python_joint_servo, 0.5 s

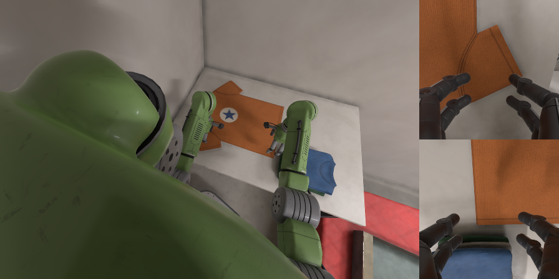R joints -25 5 55 44 47 -130 52, 521 10 97, 0 0 -100, 94 35 0, 84, tips 18 -50 147, 18 50 147, -18 50 147, -18 -50 147. L joints 22 -40 63 84 128 137 126, 351 308 68, -1 0 -100, -94 -35 1, 54, tips 18 36 147, 18 -35 146, -18 -35 146, -18 35 146. Torso joints 726. Base. Head 41 64. Camera 80 42 772, 34 29 -90, 65 -76 0
right.servo_j([-0.440, 0.093, 0.952, 0.764, 0.817, -2.265, 0.901])
right.gripper.move(0.084)
right.move_thumb(0.018, -0.050, 0.147)
right.move_index(0.018, 0.050, 0.147)
right.move_middle(-0.018, 0.050, 0.147)
right.move_ring(-0.018, -0.050, 0.147)
left.servo_j([0.381, -0.706, 1.107, 1.471, 2.228, 2.397, 2.204])
left.gripper.move(0.054)
left.move_thumb(0.018, 0.036, 0.147)
left.move_index(0.018, -0.035, 0.146)
left.move_middle(-0.018, -0.035, 0.146)
left.move_ring(-0.018, 0.035, 0.146)
torso.move(0.726)
base.move(0.000, 0.000, 0.000)
head.move(0.712, 1.110)

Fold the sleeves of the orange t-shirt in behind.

right.servo_j([-0.440, 0.093, 0.951, 0.764, 0.817, -2.265, 0.901])
right.gripper.move(0.085)
right.move_ring(-0.018, -0.051, 0.147)
left.servo_j([0.372, -0.702, 1.076, 1.483, 2.252, 2.368, 2.226])
left.gripper.move(0.055)
base.move(0.000, 0.000, 0.001)
